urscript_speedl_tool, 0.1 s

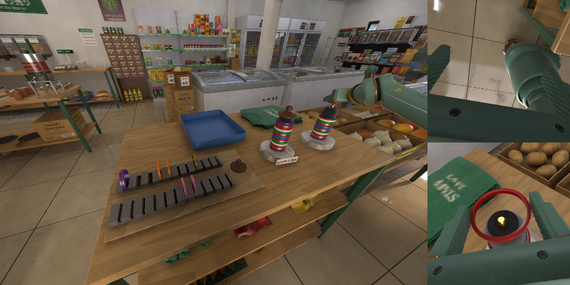R 543 196 631, 23 42 88, 97 -1 -25, 70. L -456 190 64, 0 100 -1, 94 0 34, 110. Base. Head -20 34. Camera 420, 0 56 83, 100 0 0

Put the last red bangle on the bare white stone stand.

speedl(in_tool([-0.046, -0.006, 0.018, 0.01, -0.05, 0.03]), a=5) # right
rq_move(115) # right
speedl(in_tool([0.000, 0.000, 0.000, 0.00, 0.00, 0.00]), a=5) # left
rq_move(0) # left
set_base([0.000, 0.000, 0.00])
set_head([0.00, 0.00])
